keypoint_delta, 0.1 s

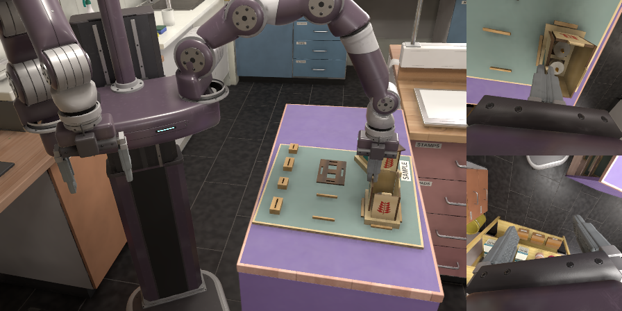R -283 440 619, 0 100 0, 96 0 28, 94. L 327 648 860, 0 100 -1, 96 0 -29, 3. Base. Camera 773, -4 55 84, 100 7 0

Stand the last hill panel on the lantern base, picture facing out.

R500500500499500500499500500 L503503499496500501504500498 B500500500
